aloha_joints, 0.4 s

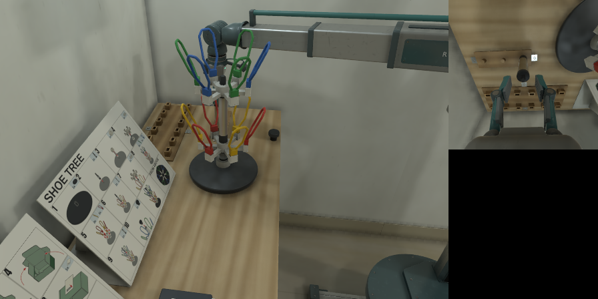R joints 20 85 191 191 0 -85 -20, 838 -290 162, 0 0 -100, 0 100 0, 46. Torso joints 705. Base. Camera 652 834 749, 12 -80 -59, -99 -14 -1
[0.353, 1.481, 0.191, 0.191, 0.001, -1.483, -0.353, 0.48, 0.705, 0.000, 0.000, 0.000]

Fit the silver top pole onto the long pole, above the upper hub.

[0.353, 1.441, 0.193, 0.193, 0.001, -1.442, -0.354, 0.48, 0.705, 0.000, 0.000, 0.000]
